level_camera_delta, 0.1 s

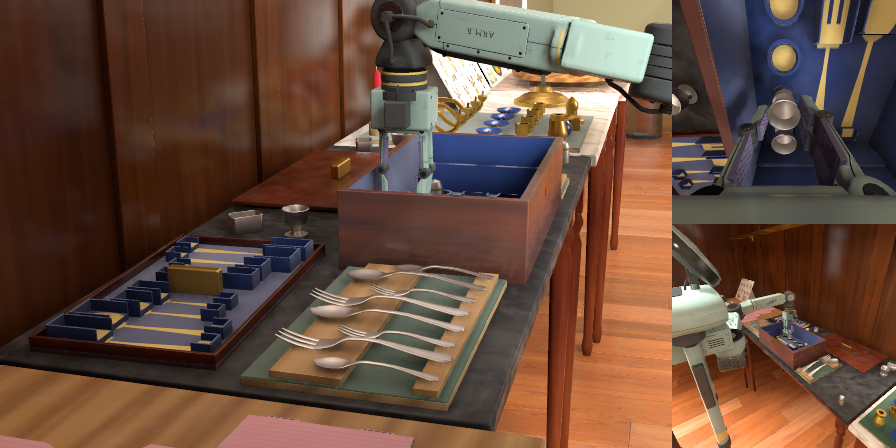R 89 337 1309, 0 100 0, 95 0 -32, 38. Base. Camera 1197, -1 28 96, 100 2 0

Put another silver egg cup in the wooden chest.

R500508500500500500495
